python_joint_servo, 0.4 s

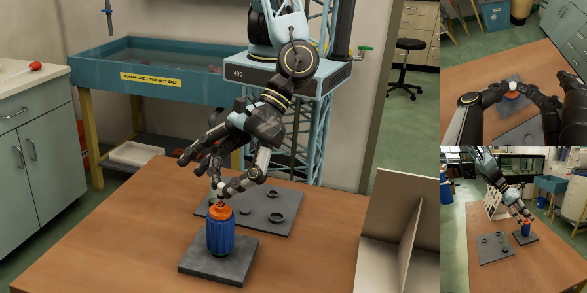R joints -11 36 27 114 -95 44 -147, 741 264 1047, 65 -19 -74, -23 -97 5, 10, tips 0 -20 174, 30 94 176, 0 13 176, -30 95 176. Torso joints 580. Camera 1315 644 1477, -74 -50 -45, -56 83 0
arm.servo_j([-0.185, 0.627, 0.475, 1.996, -1.655, 0.773, -2.573])
arm.gripper.move(0.010)
arm.move_thumb(0.000, -0.020, 0.174)
arm.move_index(0.030, 0.094, 0.176)
arm.move_middle(0.000, 0.013, 0.176)
arm.move_ring(-0.030, 0.095, 0.176)
torso.move(0.580)

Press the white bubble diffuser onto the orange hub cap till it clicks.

arm.servo_j([-0.185, 0.632, 0.472, 1.995, -1.663, 0.771, -2.566])
arm.gripper.move(0.000)
arm.move_thumb(0.000, 0.001, 0.165)
arm.move_middle(0.000, -0.019, 0.159)
arm.move_ring(-0.030, 0.094, 0.176)
